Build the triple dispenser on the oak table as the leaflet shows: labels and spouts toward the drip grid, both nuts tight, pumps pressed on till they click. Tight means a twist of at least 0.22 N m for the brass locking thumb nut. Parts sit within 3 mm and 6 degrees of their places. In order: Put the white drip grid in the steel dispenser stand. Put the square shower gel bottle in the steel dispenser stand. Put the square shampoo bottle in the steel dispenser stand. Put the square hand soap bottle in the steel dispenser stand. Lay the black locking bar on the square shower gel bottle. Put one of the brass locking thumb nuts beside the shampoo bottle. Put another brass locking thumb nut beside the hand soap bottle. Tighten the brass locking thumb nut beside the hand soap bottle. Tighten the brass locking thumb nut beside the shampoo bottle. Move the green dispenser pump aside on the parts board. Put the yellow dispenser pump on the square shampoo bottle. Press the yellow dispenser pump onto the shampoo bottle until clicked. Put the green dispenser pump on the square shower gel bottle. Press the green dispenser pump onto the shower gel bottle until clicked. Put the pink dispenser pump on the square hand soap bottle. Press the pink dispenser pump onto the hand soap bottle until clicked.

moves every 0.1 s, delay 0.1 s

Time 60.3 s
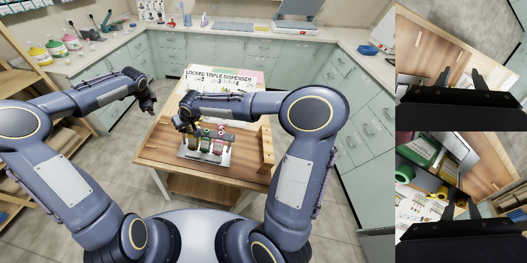C550 R482627364477591536415499447035e553543300 L442619388497592539482461590052e412551295

hold
R502493497500501500500 L502499498500498500486
R505481493 L504498497500493499500
R510471490498505502500 L506498495500488498500
R517468491495511504500 L508497494501484497500
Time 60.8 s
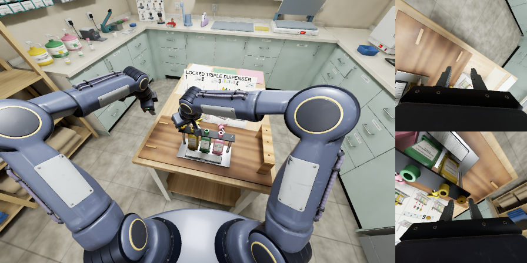C550 R483621363478591536414499449035e554542297 L443619388496592538475462589039e412550295

R526475492493515505500 L510497494501482496500
R535490491492516505500 L509497494501482496500
R541501490492516505507 L508498494500482497500
R541503490492516506500 L508498494500481497500
R541503491492517506500 L509498494501481496500
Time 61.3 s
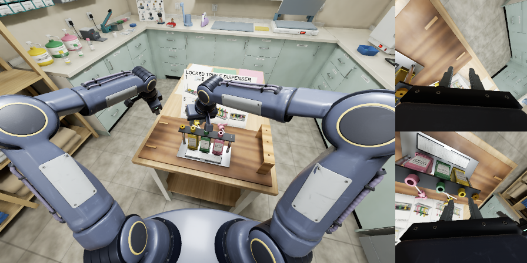C550 R500614358478593530404485476035e564538288 L448618385489592537445464575038e417548295

R539503491493516505500 L508497494501482496500e506500504
R537502491493516505500 L507497494500481496500
R536502491492516505500 L507498494500481496500
R536503492492516505500 L507498494501482496500
R535503492492516505500 L507498494501482497500
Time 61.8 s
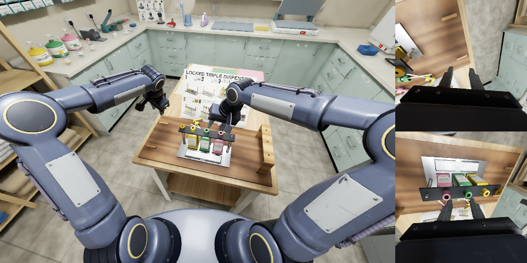C550 R520616354476594523404474509042e574536278 L451617382484593533420468550038e421547297

R535502491492516505500 L507498494500481497500
R535502491492516505500 L508498494500481496500
R533502492493516505500 L507499494501482496500
R534502492493516505500 L506498494501481496500
R533502492492516505500 L507498494500482496500
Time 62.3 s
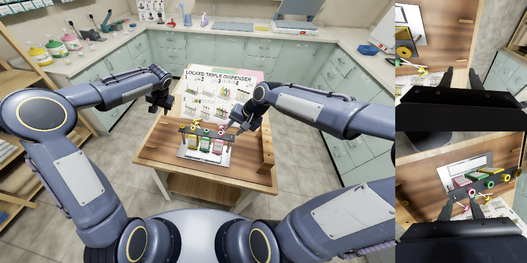C550 R539617350473595518415468541042e579536270 L455616380479594528405474519038e425546298

R533502492492516506500 L507498494500482496500
R533502492492516506500 L507498495501481497500
R532501492493516505500 L506498494501482497500
R533502492493516505500 L507499494500482496500
R533502492492516505500 L506499494500482496500
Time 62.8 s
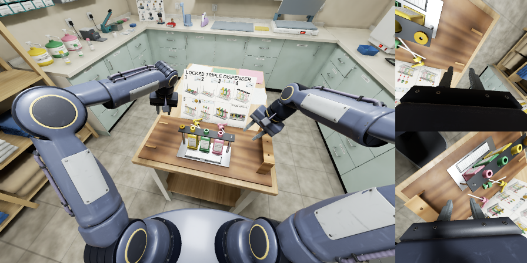C550 R558619346467593513437468571042e581536265 L459615377477595520404481481038e430546300

R534502492492516505500 L507498494501481496500e504502505
R533502492492516505500 L507498494501481496500
R533501492493516505500 L507498494501482496500
R535502492492516505500 L507498494500482496500
R535502492492516505500 L507498495500482497500
